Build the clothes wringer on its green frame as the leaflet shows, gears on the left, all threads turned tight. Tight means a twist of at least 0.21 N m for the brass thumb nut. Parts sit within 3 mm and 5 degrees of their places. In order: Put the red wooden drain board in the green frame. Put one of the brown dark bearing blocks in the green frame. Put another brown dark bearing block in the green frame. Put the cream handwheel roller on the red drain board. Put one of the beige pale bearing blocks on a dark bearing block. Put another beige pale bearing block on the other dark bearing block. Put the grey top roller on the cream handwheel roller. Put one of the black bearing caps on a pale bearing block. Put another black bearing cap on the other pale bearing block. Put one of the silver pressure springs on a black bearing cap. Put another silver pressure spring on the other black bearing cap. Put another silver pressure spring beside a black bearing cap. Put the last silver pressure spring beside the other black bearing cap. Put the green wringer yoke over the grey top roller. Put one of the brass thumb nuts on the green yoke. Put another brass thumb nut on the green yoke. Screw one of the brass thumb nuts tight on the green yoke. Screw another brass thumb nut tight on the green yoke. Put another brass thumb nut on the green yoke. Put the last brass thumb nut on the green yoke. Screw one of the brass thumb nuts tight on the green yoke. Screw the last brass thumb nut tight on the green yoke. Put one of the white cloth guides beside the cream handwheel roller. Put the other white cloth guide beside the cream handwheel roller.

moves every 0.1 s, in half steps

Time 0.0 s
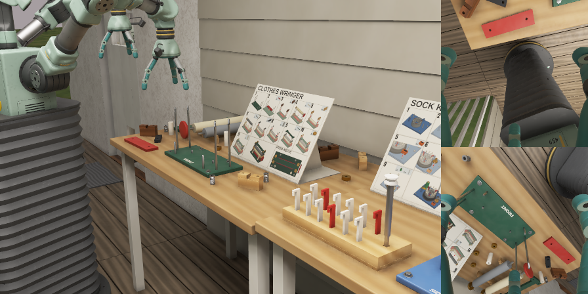C516 R454561655500600500425500566142t500418647i571541647m429541647e415487599 L401542738500600500575500434142t500582647i571459647m429459647e335497761

R496496500t500501500i499500500m501500500 L496498500
R489498490500494500500t500503501i496498502m504498502 L487500507500496500500
R478498473500484500500t500508503i490494504m510494504 L474502520500492500500
R465510442500470500500t500503501i497498501m503498501 L450506540500482500500
R456528415500454500500t500514503i482489504m518489504 L426508561500474500500
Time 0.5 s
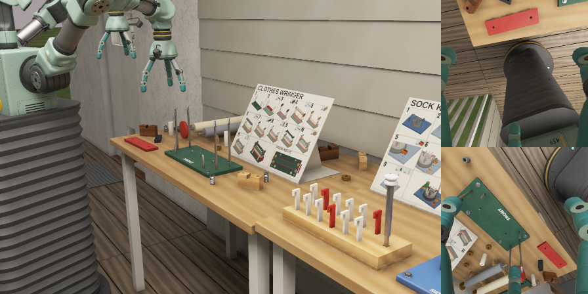C516 R451562650500600500418500558133t500424649i564537649m436537649e412488595 L397543742500600500579500439142t500582647i571459647m429459647e333497764

R459562396500446500500t500499498i503502497m497502497 L405512580500466500500
R471594393500442500500t500499498i503502497m497502497 L391516595500460500500
R489624402500446500500t500497497i506504496m494504496 L383518602500456500500
R502642420498450499500t500503499i501500498m499500498 L380520607500454500500
R509654448498454499500t500505499i498499499m502499499 L380520607500454500500
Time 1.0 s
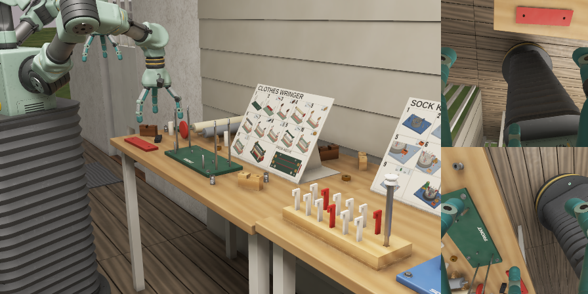C516 R448584630500600501403500523129t500428647i563536647m437536647e407501577 L375547763501600500594499465142t500582647i571459647m429459647e311500782

R508658479498456499500t500505500i496498501m504498501 L380520607499454502500
R498648526498458499500t500515502i483490503m517490503 L386518601499456502500
R481628571498460499500t500502500i497498500m503498500 L393514591499460502500
R468592603498466499500t500499500i499499499m501499499 L413512573502468501500
R459558616501472498500t500496499i503501498m497501498e589638537 L437508553502478501500
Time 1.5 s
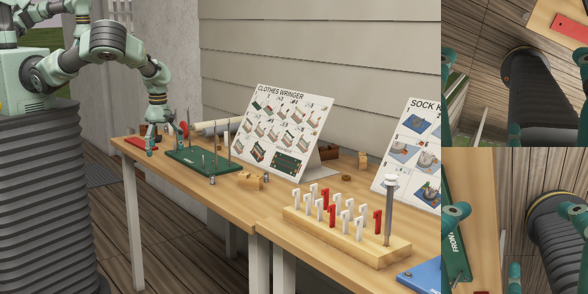C516 R446612640499600499400499494114t500434647i556532648m444532648e423519580 L354551782501600500600499493142t500582647i571459647m429459647e286505791

R457532615501476498500t500507500i488493500m512493500e577680530 L458506535502486501500
R459518603501482498500t500502499i500500499m500500499e562724532 L475502519500492500500
R464510587501486498500e546732550
R466506579500490500500e537698568
R467504578500490500500t500501500i502501500m498501500e533650584 L496498500
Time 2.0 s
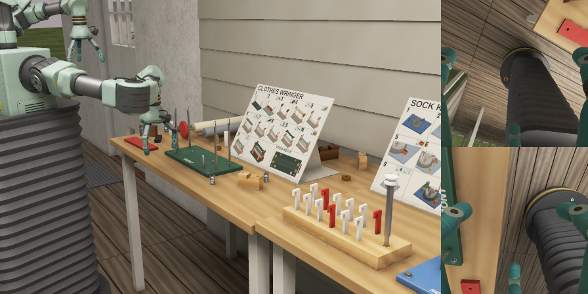C516 R439616660500600500402500482112t500436646i555532647m445532647e435559588 L350551785500600500600500498142t500582647i571459647m429459647e280506792

R459504598500488500500t500501500
R450506625500484500500i498499500m502499500e548588648
R441508647500480500500t500503500i495498500m505498500e552556675
R440510658498478499500t500501500i499500500m501500500e550522683
R440512658498478499500t500505501i494497501m506497501e540494685
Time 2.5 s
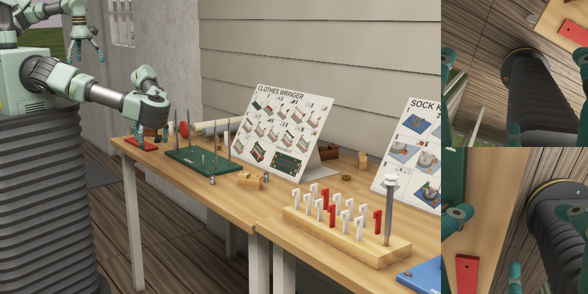C516 R429619688500600500405500470106t500439646i553531647m447531647e445577618 L350551786500600500600500498142t500582647i571459647m429459647e280506792

R441516659501480498500t500499500i500499500m500499500e525488679
R442520657501480498500t500501500i497498500m503498500e509488675
R442524657503480499500t500510500i487492499m513492499e493492672
R445528656502478501500t500503500i499500500m501500500
R447532657502478501500t500508500i491495500m509495500e466500660
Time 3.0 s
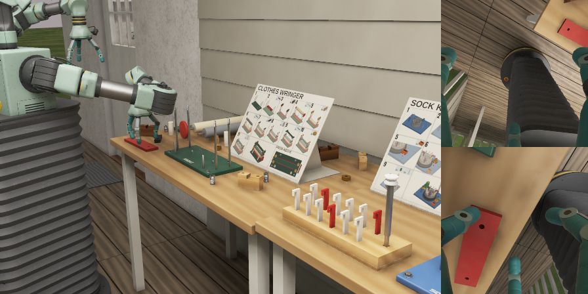C516 R417624721500600499410500456090t500445647i545526647m455526647e447574655 L349552786500600500600500498142t500582647i571459647m429459647e280506792

R451536648502478501500t500498500i505503500m495503500e457500646
R454536638503480499500e448506633
R463532611503482499500e451510605
R472526585503486499500
R484516548
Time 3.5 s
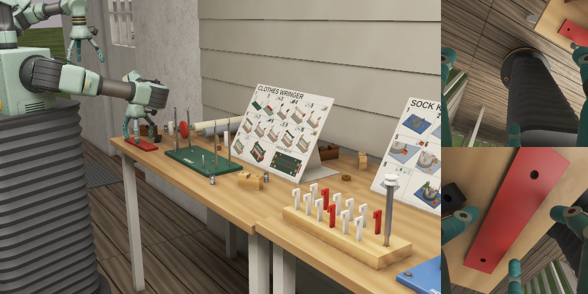C516 R409631746500600499417500444096t500444647i548528647m452528647e438575681 L349552786500600500600500498142t500582647i571459647m429459647e280506792

R493508523
hold
hold
hold
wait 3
R500494496 L500496496
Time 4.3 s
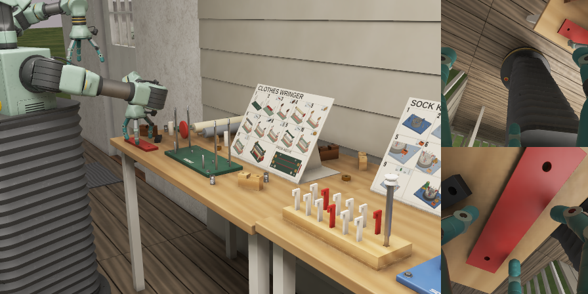C516 R409632748500600500418500443096t500444647i549528647m452528647e436576684 L349551786500600500600500498142t500582647i571459647m429459647e280506792

hold
hold
L498496495
hold
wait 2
R496508495
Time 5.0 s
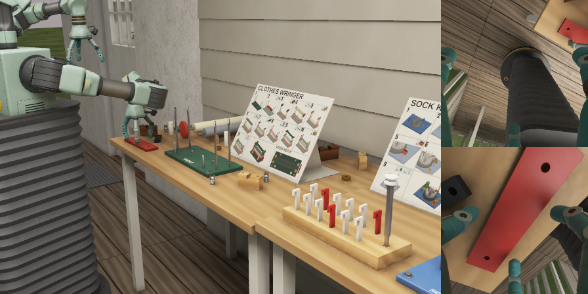C516 R409632748500600500417500444096t500444647i549528647m452528647e436576683 L349551786500600500600500498142t500582647i571459647m429459647e280506792

R495516493
R493522492
R496520494e497506501
R499516497e499500502
R501514498500502500500e498498504
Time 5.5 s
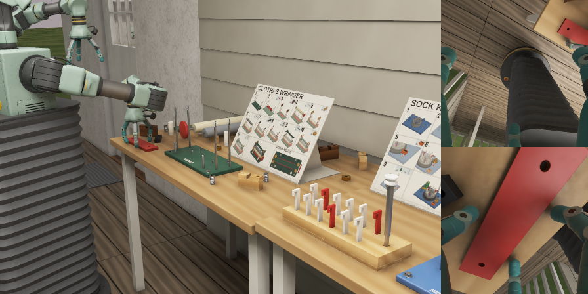C516 R408636747500600500418500443096t500444647i549528647m452528647e436577683 L349551786500600500600500498142t500582647i571459647m429459647e280506792

Re498498504
R499504497
hold
Rt500504500i497498500m503498500
Rt500505500i496498500m504498500
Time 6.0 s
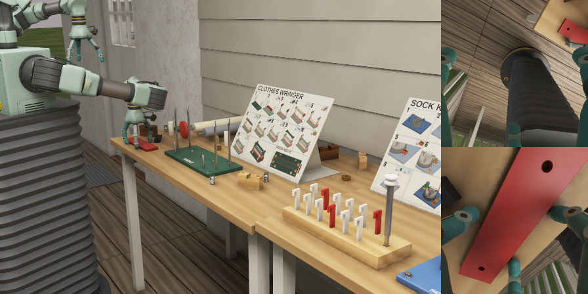C516 R408637747500600500417500444093t500446647i548527647m452527647e436577683 L349551785500600500600500498142t500582647i571459647m429459647e280506792

Rm504498500
Rt500503500i496498500m504498500
Rt500504500i496498500m504498500
Rt500504500i496498500m504498500
Rt500504500i496497500m504497500
Rt500505500i496497500m504497500
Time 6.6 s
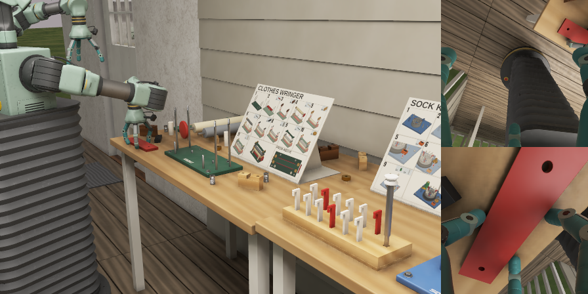C516 R408637747500600500417500444080t500453647i542524647m458524647e436577683 L349551786500600500600500498142t500582647i571459647m429459647e280506792

Rt500505500i496497500m504497500
Rt500500499i496498500m504498500
Ri500500499m504498500
Ri501500500m504497500
Rm504497500
Rm504497500
Rt500503500i497498499m503498499
Rt500508499i489494498m509494498
Rt500514498i483490496m515491496
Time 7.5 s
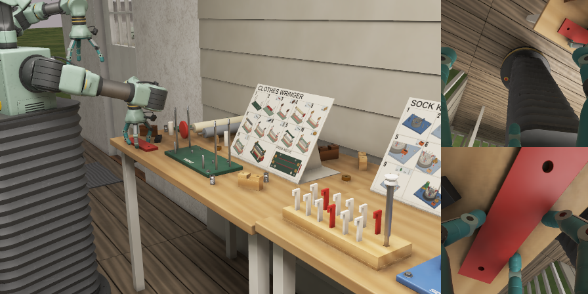C516 R408637747500600500417500444070t500454646i536522646m465522646e436577683 L349551786500600500600500498142t500582647i571459647m429459647e280506792

Rt500515498i485490497m515490496
Rt500518497i489490497m513489496
Rt500519497i494489499m507488498
Rt500517497i497489499m503487499
Ri498488498m502487498
Ri498487498m502486498
hold
Ri499487498m500486498
R499488497
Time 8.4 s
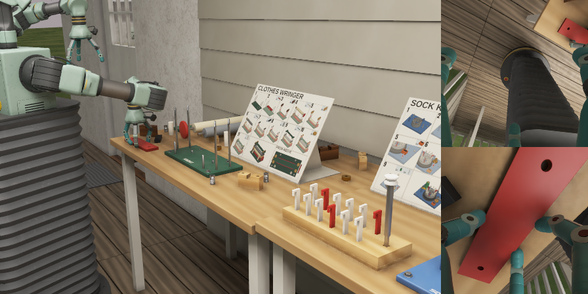C516 R408637747500600500417500444060t500453646i528520645m473519645e436577683 L349551786500600500600500498142t500582647i571459647m429459647e280506792

R499468497i500487499m499486498
R494440486
R487410469i501487498
R475394440
R463388414
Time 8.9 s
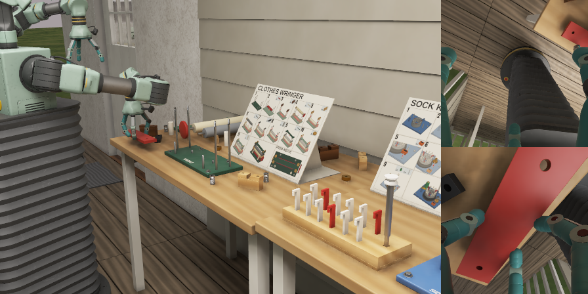C516 R407625744500600501417501444060t500452647i528518645m473518645e439570681 L349551786500600500600500498142t500582647i571459647m429459647e280506792

R450394391
R443402379
R441412378497500501500
R442420385
R451434403
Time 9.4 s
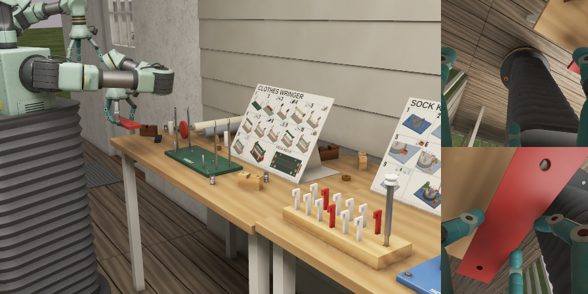C516 R396605720501600501417501444060t500452647i528518645m473518645e445560673 L349551785500600500600500498142t500582647i571459647m429459647e280506792

R461448426
R475466451e501494498
R486480475
hold
hold
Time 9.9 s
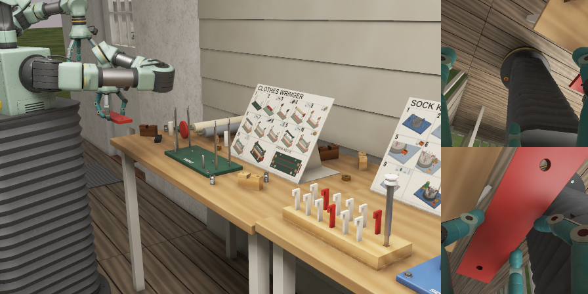C516 R390598710500600500417500444060t500452647i528518645m473518645e445558672 L349551785500600500600500498142t500582647i571459647m429459647e280506792

hold
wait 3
R496498498
hold
hold
hold
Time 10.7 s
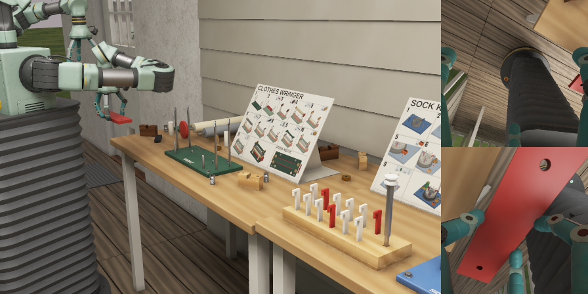C516 R390598710500600500417500444060t500452647i528518645m473518645e445558673 L349551785500600500600500498142t500582647i571459647m429459647e280506792

Ri502489499 B501499500
B507495498
B518486496
B531475493
B541467491
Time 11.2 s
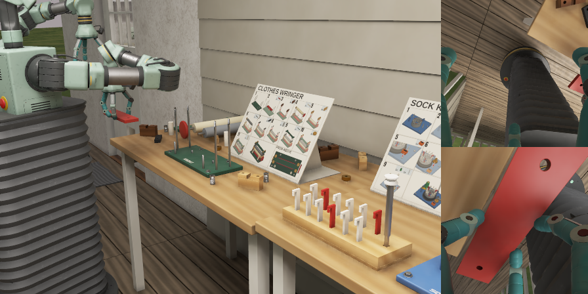C516 R399598711501600500416501445061t500452647i529518645m473518645e453558673 L359551787501600500600499497142t500582647i571459647m429459647e290506794

R514502498 B546464489
B544466489
B537471491
R484492496501498498500 B525480494
B512491497
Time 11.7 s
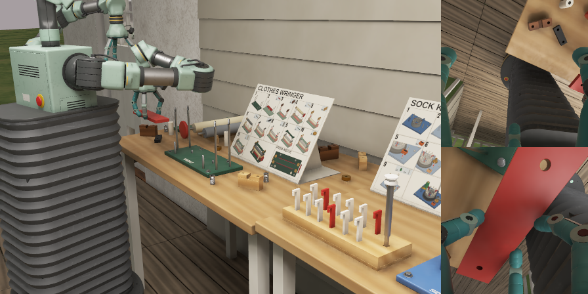C516 R426599713499600500415499448061t500452647i529518645m473518645e477558673 L388552790500600500600500494142t500582647i571459647m429459647e317506799

hold
hold
hold
hold
hold
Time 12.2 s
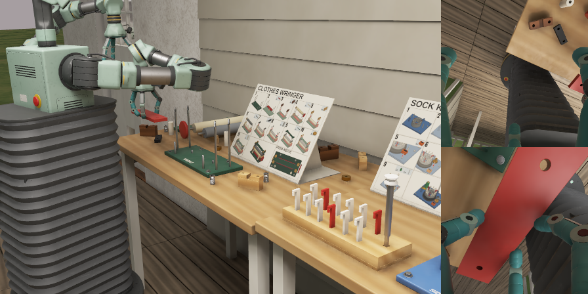C516 R424598713500600500415500447061t500452647i529518645m473518645e478558673 L387551790501600500600499494142t500582647i571459647m429459647e318506799

hold
hold
hold
hold
hold
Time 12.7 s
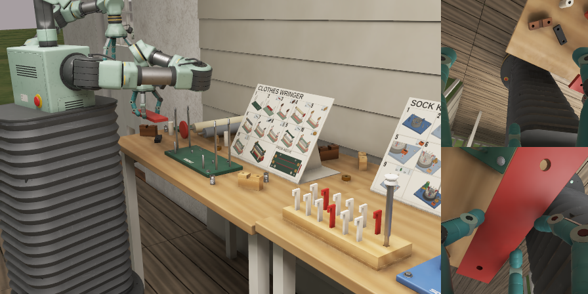C516 R424598713500600500415500447061t500452647i529518645m473518645e478558673 L387551790501600500600499494142t500582647i571459647m429459647e318506799

hold
hold
R510488485
R525476468
R547458443
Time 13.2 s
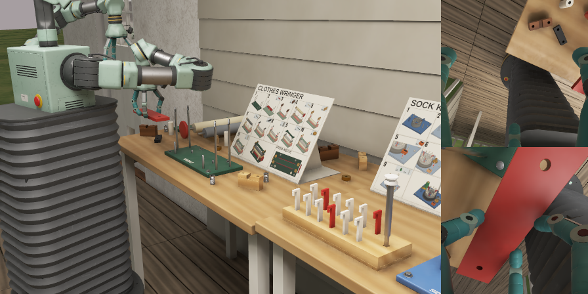C516 R427596710500600500415500447061t500452647i529518645m473518645e479557670 L387551790500600500600500494142t500582647i571459647m429459647e318506799

R565446421
R583438403
R596436392
R607442391
R617452398
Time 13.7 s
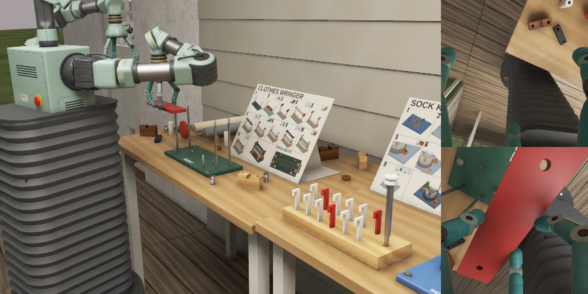C516 R446585690500600500415500447061t500452647i529518645m473518645e483547639 L387551789500600500600500494142t500582647i571459647m429459647e318506799

R624484415
R628520433
R615572460
R597610482
R571640502
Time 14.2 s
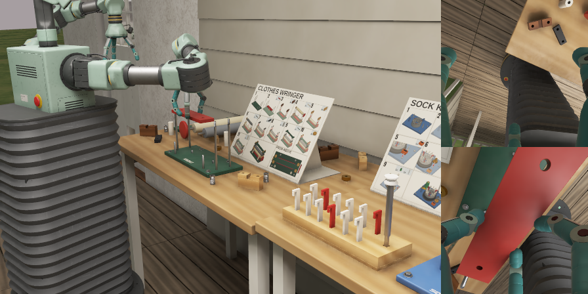C516 R470595679499600500415499447061t500452647i529518645m473518645e478548612 L387551789500600500600500494142t500582647i571459647m429459647e318506799

R550652512501502498500
R533648519
R520636522
R511608519
R503580515
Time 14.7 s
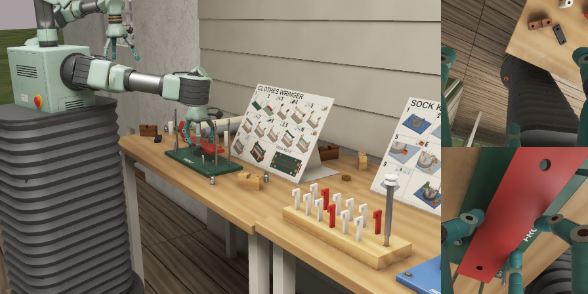C516 R477621682499600500414499448061t500452647i529518645m473518645e477560612 L387551789500600500600500494142t500582647i571459647m429459647e318506799

R502544510
hold
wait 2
R496498500
hold
R496492500
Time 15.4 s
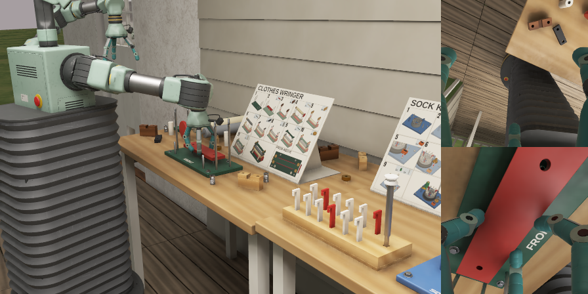C516 R477627683500600500414500448061t500452647i529518645m473518645e477562613 L387551789500600500600500494142t500582647i571459647m429459647e318506799

R493484501
R493484501
R493496501
R493506501
hold
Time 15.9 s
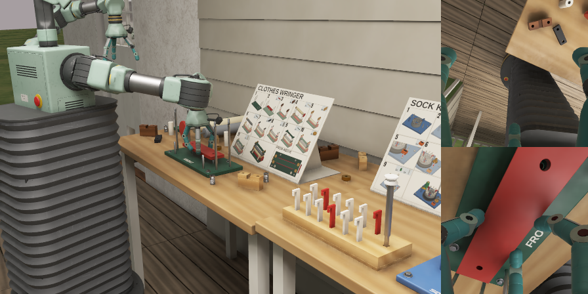C516 R476627684500600500414500448061t500452647i529518645m473518645e477562613 L387551789500600500600500494142t500582647i571459647m429459647e318506799

hold
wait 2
R496500498
R496504498498500499500
R495508497
R495508497499498497500
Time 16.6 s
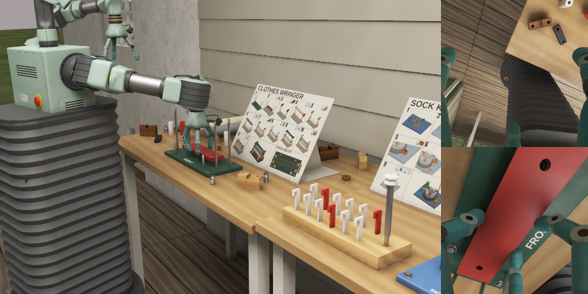C516 R476628684500600500415500448061t500452647i529518645m473518645e477563614 L387551789500600500600500494142t500582647i571459647m429459647e318506799

R495506497
R496506498
R498508499
R498510499
R498510499
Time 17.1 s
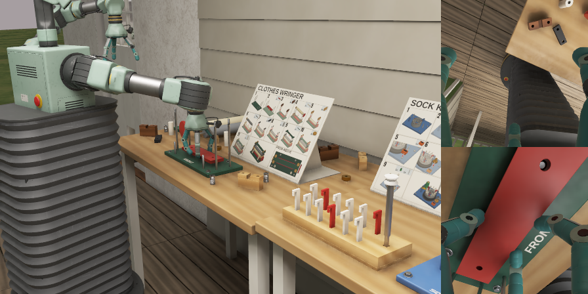C516 R476631683501600500415501447060t500452647i529518645m473518645e477564614 L387551789500600500600500494142t500582647i571459647m429459647e318506799

R498508499
hold
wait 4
R497496501
R497494501
hold
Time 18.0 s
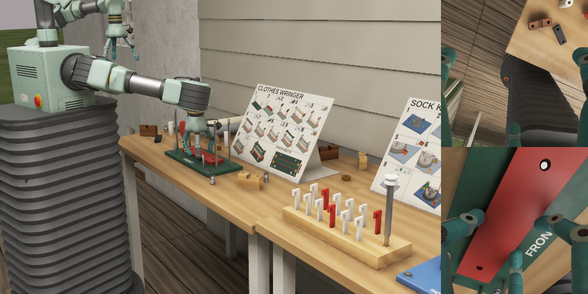C516 R476632683501600500415501447060t500452647i529518645m473518645e477564614 L387551789500600500600500494142t500582647i571459647m429459647e318506799

hold
hold
R497502501
R496506500500502500500t500515497i499495499m502495499
R496508498t500505500i500497500m500497500
Rt500499500i501500500m499500500
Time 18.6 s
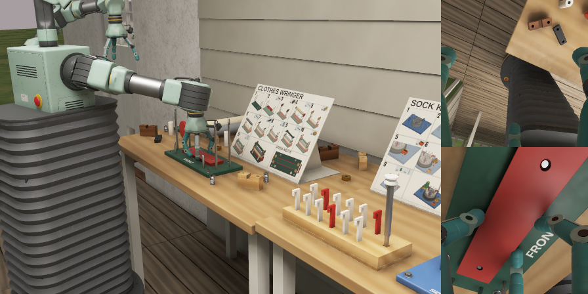C516 R476633683501600500415501448061t500451647i528519645m473519645e477565614 L387551789500600500600500494142t500582647i571459647m429459647e318506799

R498498499t500498500i502500500m498500500
Rt500497500i504501500m496501500
Rt500496500i505502500m495502500
Rt500492500i516507501m483507501
Rt500495500i513506501m485506501
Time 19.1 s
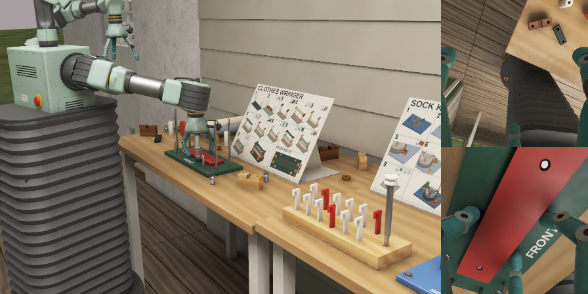C516 R476633683501600500415501448081t500444647i539524646m463523646e477565614 L387551789500600500600500494142t500582647i571459647m429459647e318506799

Rt500499500
Rt500505500
hold
Ri501500500
hold
hold
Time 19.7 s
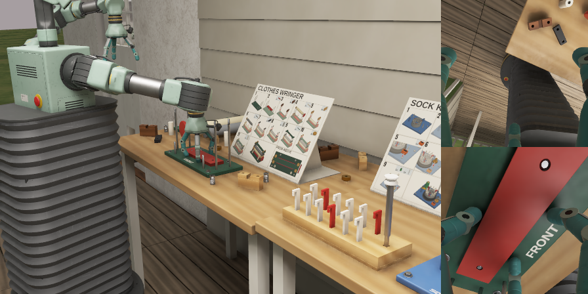C516 R476633683501600500415501448088t500448647i545526647m455526646e477565614 L387551789500600500600500494142t500582647i571459647m429459647e318506799

R498478499 L486498511
R496452500i499499500m501499500 L472496524
R488414510500496500500t500501500i500499500m500499500 L450496544
R477386522500494500500t500501500m501499500 L436496559
R464364535500490500500t500504500i494497500m506497500 L427496568
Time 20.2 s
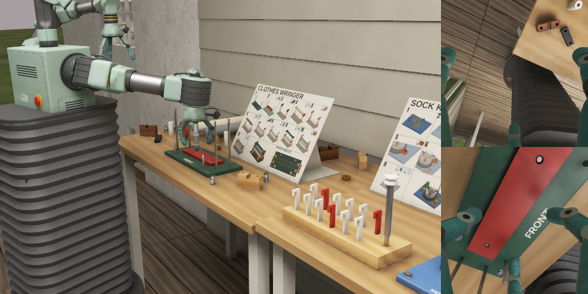C516 R474619685501600500416501446086t500448647i544525647m456525646e478561615 L380551797500600500600500494142t500582647i571459647m429459647e312507800

R453354548500488500500t500503500i498499500m502499500 L428496571
R441354558497486501500t500503500i496498500m504498500 L439496558
R433358569497486501500t500508499i491495499m509495499 L455498544
R421374581497486501500t500502500i497498500m503498500 L473498522
R411394591500484500500t500507499i492495499m508495499
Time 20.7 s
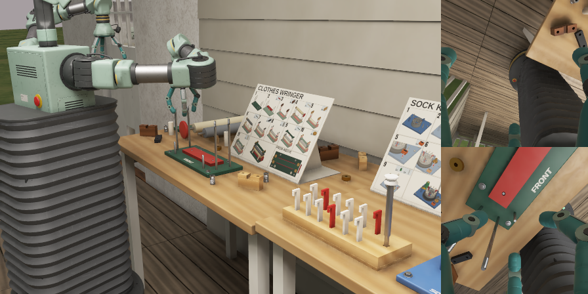C516 R461591699501600499421500439070t500455646i537521646m464521646e483549632 L370551807501600500600499494142t500582647i571459647m429459647e301508800

R400430604500482500500t500499500i503502500m497502500
R393462616500480500500t500501500i501501500m498501500
R392498624499478502500m497502501
R398522630499476502500m500500501
R409542633501472503500t500504500i495497500m505497500
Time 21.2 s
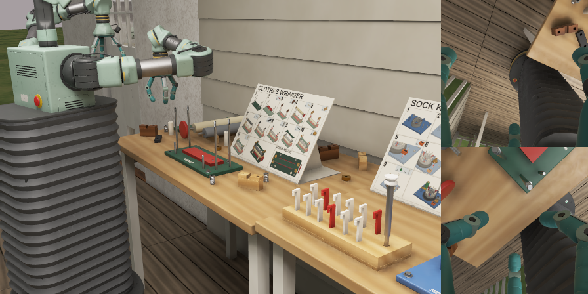C516 R440586725501600499432499427070t500456646i537521646m463522647e480544667 L370551807500600500600500494142t500582647i571459647m429459647e301508799

R423550638502468501500t500503500i498498500m503498500
R434558642502466501500t500503500i496498500m504498500 L499496497
R443564642502466501500t500507499i491495498m509495498
R448572642502470501500t500502500i498499500m502499500
R450578638504472500500t500506499i493496499m507496499
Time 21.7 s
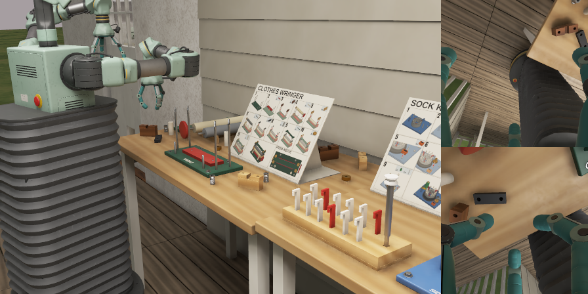C516 R427600755500600498450498413055t500463646i530517646m470517646e467549696 L369551807500600500600500494142t500582647i571459647m429459647e301508799

R449582636504476500500t500500501i502501501m497501501e412548601
R451586632504480500500t500499501i501501501m499500501e404552595
R453584622503484499500t500499501m497502501e396554589
R458576609503488499500t500501500m499501500e397546578
R465562586503490499500
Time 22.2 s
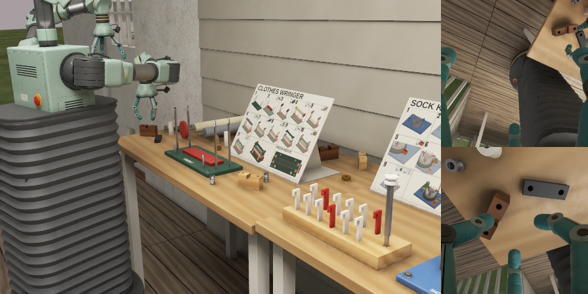C516 R416617781500600498462499408056t500464647i530518647m469518647e447558716 L369551808501600500600499494142t500582647i571459647m429459647e301508799

R475546562
R487526534
R498510513503498499500
hold
R502498496
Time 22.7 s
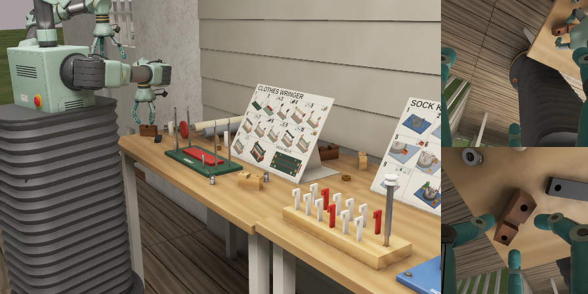C516 R414622787500600499464499407055t500464647i530518647m469518646e438561722 L370551807500600500600500494142t500582647i571459647m429459647e301508799

R500498496502500501500
hold
hold
hold
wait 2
R503496495 L500496496
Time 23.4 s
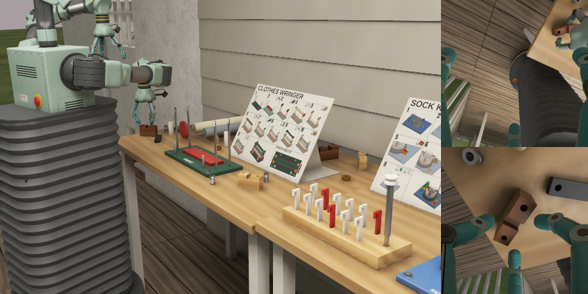C516 R414622787500600500464500407055t500464647i530518647m469518646e439562721 L369551807500600500600500494142t500582647i571459647m429459647e301508799

hold
hold
hold
hold
R498510495
R497522492500502500500
